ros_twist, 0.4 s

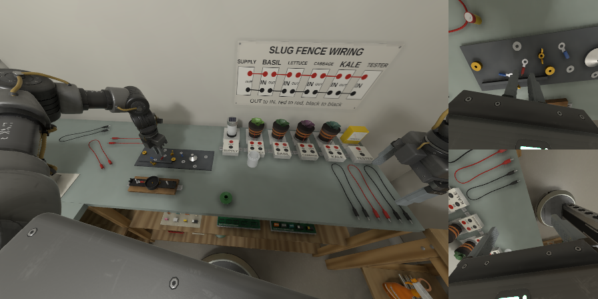R 428 -354 271, 0 0 -100, -100 -7 0, 110. L 514 446 52, 0 0 -100, -19 -98 0, 20. Base. Camera 126 19 617, 64 16 -75, 24 -97 0

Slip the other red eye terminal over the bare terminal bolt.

right_twist: {linear: {x: 0.000, y: 0.000, z: 0.000}, angular: {x: 0.00, y: 0.00, z: 0.00}}
right_gripper: {position: 0.110}
left_twist: {linear: {x: -0.002, y: 0.002, z: -0.068}, angular: {x: 0.00, y: 0.00, z: 0.02}}
left_gripper: {position: 0.020}
cmd_vel: {linear: {x: 0.000, y: 0.000}, angular: {z: 0.000}}
